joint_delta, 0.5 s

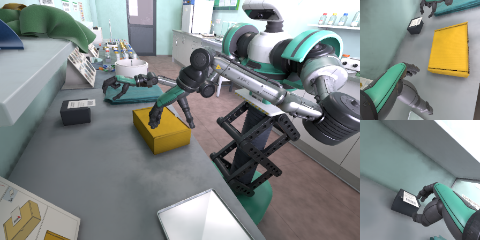R joints 32 6 -4 85 2 -27 11, 727 -212 893, 70 8 -71, 72 -7 69, 39, tips 15 20 125, 24 74 125, 6 74 125, -10 40 66, -21 39 60. L joints 71 54 -52 102 75 -81 4, 534 205 951, -13 11 -99, -79 59 17, 96, tips 15 12 123, 21 -106 124, 4 -106 126, -13 -107 122, -28 -104 102. Torso joints 224. Base. Camera 689 662 1244, -31 -81 -50, -95 32 7

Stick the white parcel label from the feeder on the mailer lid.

R550489489402418545579499t500500500i500500500m500500500r499500500l500500500 L500500500499501500499500t500500500i500499500m500500500r500501500l500500500
